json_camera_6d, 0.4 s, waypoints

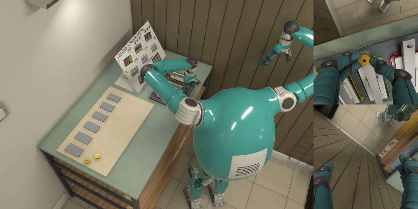R 662 -233 1595, 0 62 79, -97 18 -15, 126, tips 0 -75 146, 12 74 147, -12 74 147. L 203 -100 1859, 0 61 79, -73 54 -42, 15, tips 0 16 145, 12 -16 146, -12 -16 146. Base. Camera 2262, 0 -62 -79
{"right": {"position": [0.662, -0.233, 1.595], "rotation": [0.235, 0.765, -0.599, -0.972, 0.183, -0.147], "gripper": 0.126, "thumb": [0.000, -0.075, 0.146], "index": [0.012, 0.074, 0.147], "middle": [-0.012, 0.074, 0.147]}, "left": {"position": [0.203, -0.100, 1.859], "rotation": [0.685, 0.575, -0.447, -0.728, 0.544, -0.417], "gripper": 0.015, "thumb": [0.000, 0.016, 0.145], "index": [0.012, -0.016, 0.146], "middle": [-0.012, -0.016, 0.146]}, "base": [0.000, 0.000, 0.000]}

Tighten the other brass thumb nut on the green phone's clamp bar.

{"right": {"position": [0.662, -0.233, 1.594], "rotation": [0.234, 0.766, -0.599, -0.972, 0.182, -0.147], "gripper": 0.126, "thumb": [0.000, -0.075, 0.146], "index": [0.012, 0.074, 0.147], "middle": [-0.012, 0.074, 0.147]}, "left": {"position": [0.205, -0.100, 1.859], "rotation": [0.925, 0.302, -0.232, -0.381, 0.733, -0.563], "gripper": 0.023, "thumb": [0.000, 0.020, 0.145], "index": [0.012, -0.020, 0.147], "middle": [-0.012, -0.020, 0.146]}, "base": [0.000, 0.000, 0.000]}
